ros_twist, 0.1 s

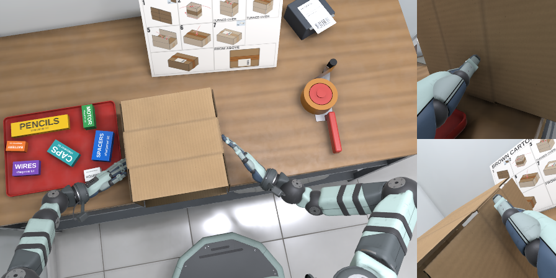R 423 -27 142, 1 100 -6, 100 -1 6, 23, tips 46 87 62, 23 118 84, 4 128 87, -15 122 82. L 434 274 27, -29 -68 -67, -80 56 -21, 24, tips 47 -87 62, 22 -120 83, 4 -129 86, -15 -122 81. Base. Camera 231 59 1222, 25 -5 -97, -18 -98 1

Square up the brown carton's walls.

right_twist: {linear: {x: 0.008, y: 0.015, z: -0.010}, angular: {x: 0.18, y: 0.17, z: -0.29}}
right_gripper: {position: 0.023}
right_thumb: {thumb_x: 0.000, thumb_y: 0.000, thumb_z: 0.000}
right_index: {index_x: 0.000, index_y: 0.000, index_z: 0.000}
right_middle: {middle_x: -0.004, middle_y: 0.014, middle_z: -0.023}
right_ring: {ring_x: 0.000, ring_y: 0.000, ring_z: 0.000}
left_twist: {linear: {x: -0.031, y: -0.066, z: 0.074}, angular: {x: -0.86, y: 0.62, z: 0.60}}
left_gripper: {position: 0.025}
left_thumb: {thumb_x: 0.000, thumb_y: 0.000, thumb_z: 0.000}
left_index: {index_x: 0.000, index_y: 0.000, index_z: 0.000}
left_middle: {middle_x: 0.000, middle_y: 0.000, middle_z: 0.000}
left_ring: {ring_x: 0.000, ring_y: 0.000, ring_z: 0.000}
cmd_vel: {linear: {x: 0.000, y: 0.000}, angular: {z: 0.00}}
